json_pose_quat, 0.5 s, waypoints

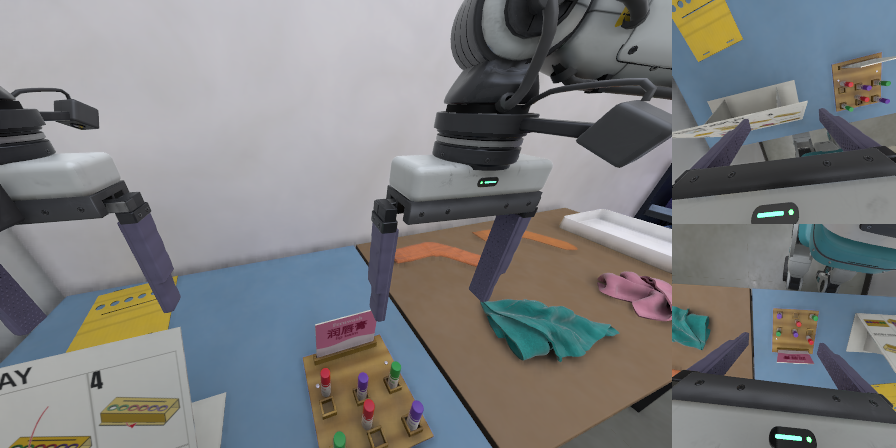R 328 -175 321, 0 0 -100, 0 100 0, 128. L 390 204 324, 0 0 -100, 0 -100 0, 128. Base. Head -12 28. Camera 159 -19 528, 86 -18 -47, -21 -98 0
{"right": {"position": [0.328, -0.175, 0.321], "rotation": [0.001, 0.000, 1.000, 0.001], "gripper": 0.128}, "left": {"position": [0.390, 0.204, 0.324], "rotation": [0.000, -1.000, -0.001, 0.000], "gripper": 0.128}, "base": [0.000, 0.000, 0.000], "head": [-0.211, 0.493]}

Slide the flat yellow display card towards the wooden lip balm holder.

{"right": {"position": [0.329, -0.174, 0.321], "rotation": [0.000, 0.000, 1.000, 0.001]}, "left": {"position": [0.390, 0.206, 0.323], "rotation": [-0.001, -1.000, -0.001, 0.000]}, "base": [0.011, -0.001, -0.143]}
